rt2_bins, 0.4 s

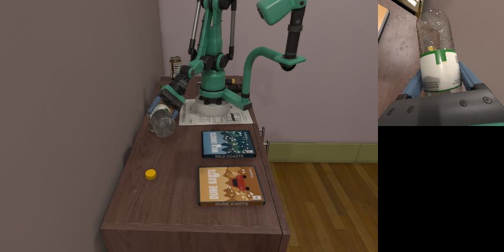R 296 142 128, 78 38 -50, 62 -31 72, 59. Camera 555 783 527, -41 -74 -54, -86 51 -4

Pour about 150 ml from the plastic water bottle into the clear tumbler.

0 128 128 129 132 127 128 66
